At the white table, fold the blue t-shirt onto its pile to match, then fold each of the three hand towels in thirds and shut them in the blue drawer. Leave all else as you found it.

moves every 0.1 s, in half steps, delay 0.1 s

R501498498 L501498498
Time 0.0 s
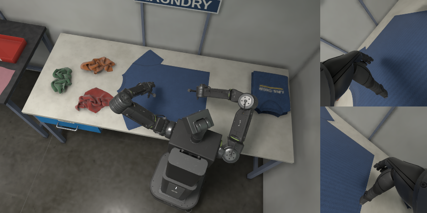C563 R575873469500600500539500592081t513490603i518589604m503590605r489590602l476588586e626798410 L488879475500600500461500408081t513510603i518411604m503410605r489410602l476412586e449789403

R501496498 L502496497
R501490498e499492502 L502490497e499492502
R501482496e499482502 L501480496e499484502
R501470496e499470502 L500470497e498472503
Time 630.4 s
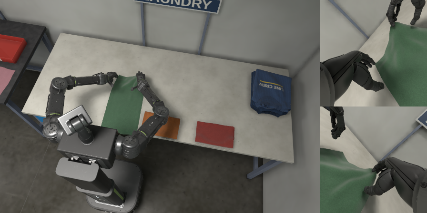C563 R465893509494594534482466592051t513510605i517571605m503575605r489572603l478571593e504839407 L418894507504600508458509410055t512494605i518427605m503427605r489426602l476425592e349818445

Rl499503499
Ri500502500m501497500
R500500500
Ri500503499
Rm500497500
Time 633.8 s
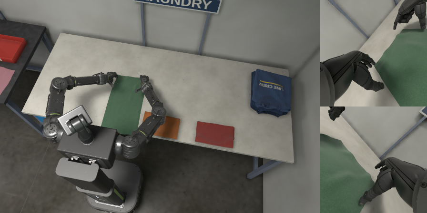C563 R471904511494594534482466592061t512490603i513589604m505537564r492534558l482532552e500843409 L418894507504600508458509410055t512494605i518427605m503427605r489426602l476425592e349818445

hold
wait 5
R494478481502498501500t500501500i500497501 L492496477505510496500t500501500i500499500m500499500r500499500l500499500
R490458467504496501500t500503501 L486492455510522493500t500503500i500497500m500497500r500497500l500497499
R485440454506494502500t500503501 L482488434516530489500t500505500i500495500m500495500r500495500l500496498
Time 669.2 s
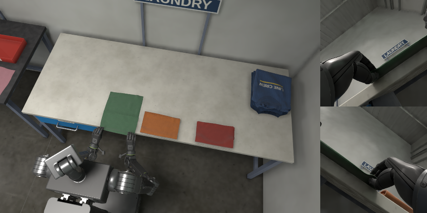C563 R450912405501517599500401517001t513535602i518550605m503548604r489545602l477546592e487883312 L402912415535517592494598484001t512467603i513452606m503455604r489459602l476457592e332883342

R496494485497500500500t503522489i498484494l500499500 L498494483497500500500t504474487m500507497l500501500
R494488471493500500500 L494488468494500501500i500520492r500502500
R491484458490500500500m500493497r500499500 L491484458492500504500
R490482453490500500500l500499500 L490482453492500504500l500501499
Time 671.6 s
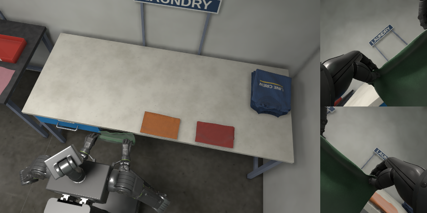C563 R447890385502564577501423564001t513534603i517549605m503546605r489542602l477543592e503872287 L398890394527564572478577440000t514468604i518454606m502457605r489461603l476460592e309873325

R508462546474498501500 L511462546477502508500
R508462546474500501500 L511462546476500509500
R508462546474500501500i499482493 L511462546477500510500
R508464546474500501500l500499500 L511464546477500510500
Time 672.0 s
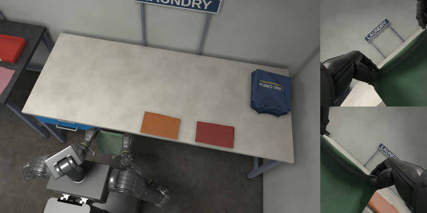C563 R448885392501574568502432574001t513534604i517549605m503546605r489541602l477543592e504873296 L399885402524573563474568431000t514468604i518455606m503457605r489461603l476460592e311874333

R510470547473498500500 L510468547476500509500
R510476550472498501500t505527486 L510476550473500510500
R510480550470500500500m501492496 L512480551472500511500
R510484550469500502500 L512484551470502513500
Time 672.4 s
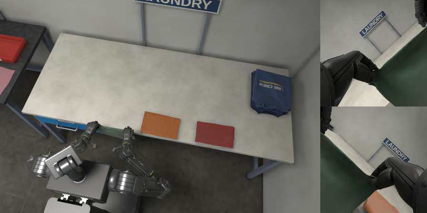C563 R449880400501583556501444583001t511534604i514549605m502546605r489541602l477542592e505873308 L401880409520582553471557423000t514468604i518455606m503457605r489461603l476460592e315874345

R509484552469500502500r500499500 L512484551470502513500e533482582
R509484549470500500500 L510484547472500511500e533480577
R506488535477500500500 L506488535480500507500
Rm502492496
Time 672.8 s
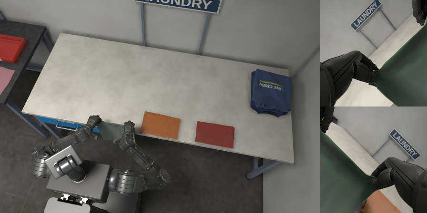C563 R451879408501591541502459591001t511533604i514548605m502546605r489540602l477542592e505871321 L403878417514591539467541415000t514469605i518455606m503458604r489461603l476460592e320872357

hold
hold
hold
hold
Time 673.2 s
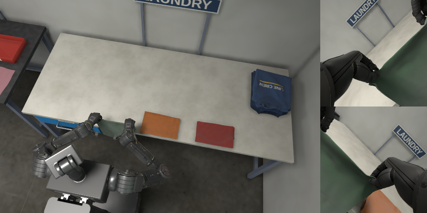C563 R451878410501593536502464593001t511533604i514548605m503546605r489540602l477542592e504870325 L403877420513593534467536413000t514469605i518455606m503458604r489461603l476460592e322870361

hold
hold
hold
hold
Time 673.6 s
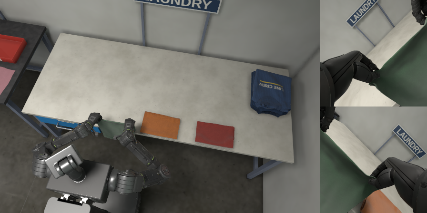C563 R451878411501593536502464593001t511533604i514548605m503546605r489540602l477542592e504870325 L403877420513593534467536413000t514469605i518455606m503458604r489461603l476460592e322870361

R500500500
hold
hold
R500498497
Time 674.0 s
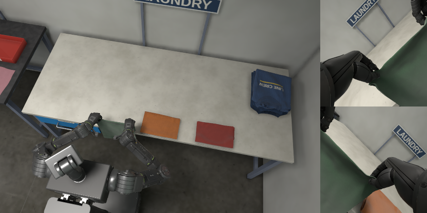C563 R451878411501593536502464593001t511533604i514548605m503546605r489540602l477542592e504870325 L403877420513593534467536413000t514469605i518455606m503458604r489461603l476460592e322870361

hold
hold
hold
hold
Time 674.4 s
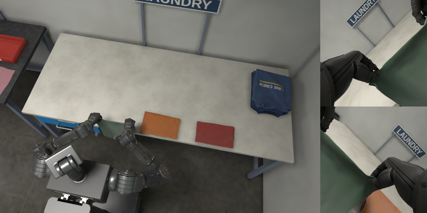C563 R451878411501593536502464593001t511533604i514548605m503546605r489540602l477542592e504870325 L403877420513593534467536413000t514469605i518455606m503458604r489461603l476460592e322870361

hold
hold
hold
hold
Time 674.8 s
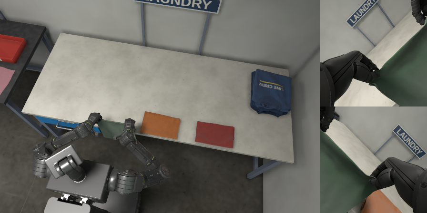C563 R451878411501593536502464593001t511533604i514548605m503546605r489540602l477542592e504870325 L403877420513593534467536413000t514469605i518455606m503458604r489461603l476460592e322870361

hold
hold
hold
hold
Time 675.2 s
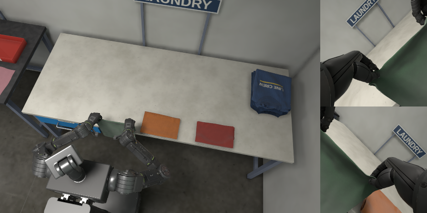C563 R451878411501593536502464593001t511533604i514548605m503546605r489540602l477542592e504870325 L403877420513593534467536413000t514469605i518455606m503458604r489461603l476460592e322870361

hold
hold
hold
hold
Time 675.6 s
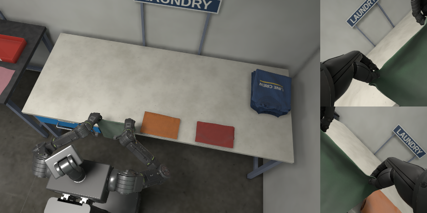C563 R451878411501593536502464593001t511533604i514548605m503546605r489540602l477542592e504870325 L403877420513593534467536413000t514469605i518455606m503458604r489461603l476460592e322870361

hold
hold
hold
hold
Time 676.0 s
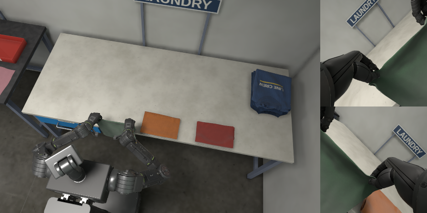C563 R451878411501593536502464593001t511533604i514548605m503546605r489540602l477542592e504870325 L403877420513593534467536413000t514469605i518455606m503458604r489461603l476460592e322870361

hold
hold
hold
hold
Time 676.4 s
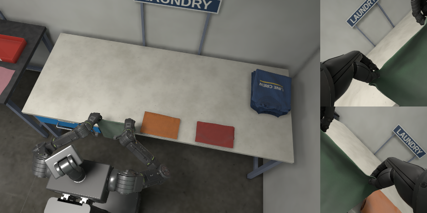C563 R451878411501593536502464593001t511533604i514548605m503546605r489540602l477542592e504870325 L403877420513593534467536413000t514469605i518455606m503458604r489461603l476460592e322870361

hold
hold
hold
hold
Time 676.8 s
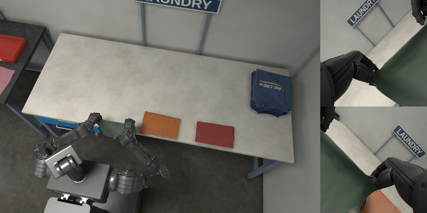C563 R451878411501593536502464593001t511533604i514548605m503546605r489540602l477542592e504870325 L403877420513593534467536413000t514469605i518455606m503458604r489461603l476460592e322870361

hold
hold
hold
hold
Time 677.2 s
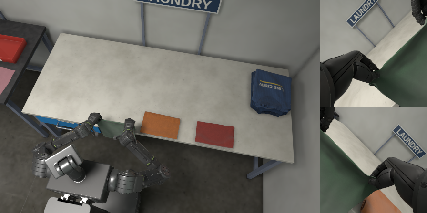C563 R451878411501593536502464593001t511533604i514548605m503546605r489540602l477542592e504870325 L403877420513593534467536413000t514469605i518455606m503458604r489461603l476460592e322870361

hold
hold
hold
hold
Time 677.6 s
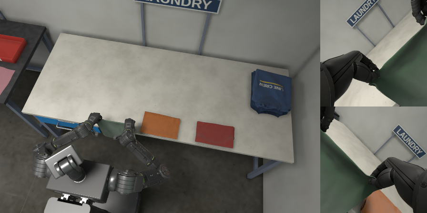C563 R451878411501593536502464593001t511533604i514548605m503546605r489540602l477542592e504870325 L403877420513593534467536413000t514469605i518455606m503458604r489461603l476460592e322870361

hold
R501478498 L500478497499500502500
R501458498498500499500e506484525 L502458497e504480531
R498444499497498500500e512474537 L505442496497502500500e480424577
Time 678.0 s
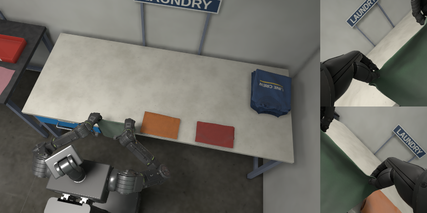C563 R451877411501593536502464593001t511533604i514548605m503546605r489540602l477542592e504870325 L403877420513593534467536413000t514469605i518455606m503458604r489461603l476460592e322870361

R490440500497496500500e557412567 L504440498497502500500e456364612
R494442498497498500500e589352584 L498442499496500502500e449324622
R501440498496500499500e595316586 L492442501e459318604
R511440496e576320569 L490438500493498502500e474334578
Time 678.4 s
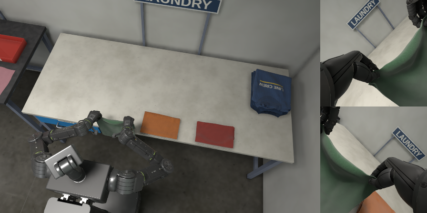C563 R450868411500594535500465594001t512533604i514548605m503545605r489540602l477542592e511860334 L404868419513593533466536413000t514469605i518455606m503458604r489462603l476460592e317855375

R511436496494502501500e549344551 L491434498e485356556
R508434496494502501500e531368538 L494432498e494378538
R505432496494502501500e518386529 L496432499494500501500e498398526
R501434498494500501500e510404523 L497434500494500501500e502410517
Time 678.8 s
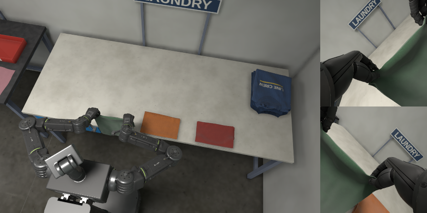C563 R451859411501594533501467594001t511533604i514548605m503545605r489540602l477542592e521834344 L403859420512594531466533412000t514469605i518455606m503458604r489462603l476460592e314831386

R502436501494500501500e505418516 L499436502493500502500e505426514
R502438504494500501500e502424514 L500438503e506436509
R502438504494500501500e500430510 L502438504496500502500e507440508
R501438506494500501500e502454507 L501440506496500502500m501506497e505438506
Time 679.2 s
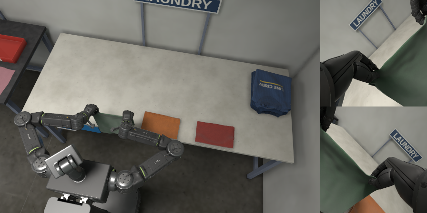C563 R452848411500595530502470595001t511533604i514548605m503545605r489540602l477542592e522817348 L403847420511595528466530411000t514469605i518455606m503458604r489462603l476460592e314815389

R501438506496500499500e498478506 L501440506496500502500e505434504
R501440506496500499500e496426502 L501440506496500502500e504434501
R501440506496500499500e496410499 L502438507496500502500e504434498
R503444510496500499500e495406496 L503444510496500502500e506434495
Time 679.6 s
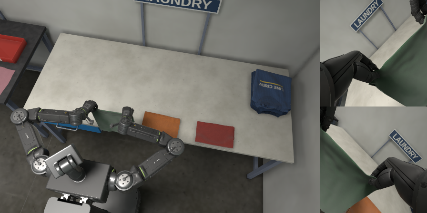C563 R452840412500596528501472596001t511533604i514548605m503545605r489540602l477542592e522812348 L403839421510596526466528410000t514469605i518455606m503458604r489462603l476460592e314808389

R504456518e492432497 L504456518e506440495
R505468526e490448500 L505468526e508448496
R506474532e489454502 L506474532e509454494
R508476533e489462502 L506476535e511456496
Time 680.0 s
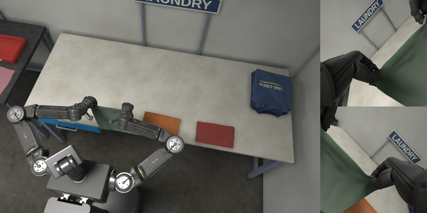C563 R452832415500596526501474596001t511533604i514548605m503545605r489540602l477542592e521799348 L404832424509596525466526410000t514469605i518455606m503458604r489462603l476460592e315798388

R508476533 L505476534e511464496
R510480537 L507480538e514476501
R509486544 L509486544
R512494551 L511494553
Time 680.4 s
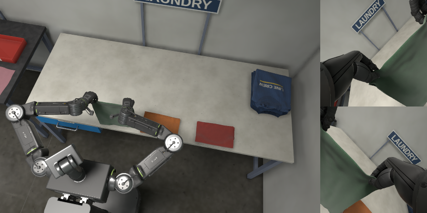C563 R453829421500597526501474597001t511533604i514548605m503545605r489540602l477542592e519794348 L405828430509597524465526410000t514469605i518455606m503458604r489462603l476460592e317792388

R513498557 L513496557
R513500560 L511498558
R511498558 L511498558
R513498557 L511498558
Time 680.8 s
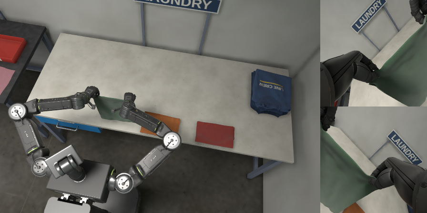C563 R455828431500597526501474597001t511533604i514548605m503545605r489540602l477542592e516795352 L407828440509597524465526410000t514469605i518455606m503458604r489462603l476460592e321792390

R513496557 L511498558
R514498558 L511498558
R513498560 L511498558
R511498558 L511500556
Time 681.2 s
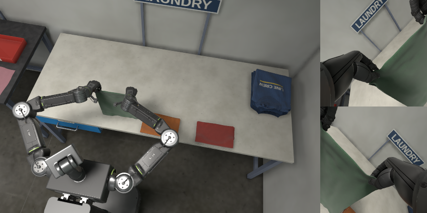C563 R457828440500597526501474597001t511533604i514548605m503545605r489540602l477542592e514796355 L409828449509597524465526410000t514469605i518455606m503458604r489462603l476460592e324793392

R511500556 L509500554
R511502553 L511500553
R510502550 L509502552
R512502551 L510502550
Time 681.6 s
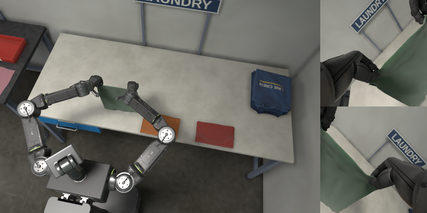C563 R459828449500597526501474597001t511533604i514548605m503545605r489540602l477542592e510797359 L410828458509597524465526410000t514469605i518455606m503458604r489462603l476460592e329794394

R510502550 L510502550
R512502551 L510502550
R510502550 L510502550
R509502544 L509502544
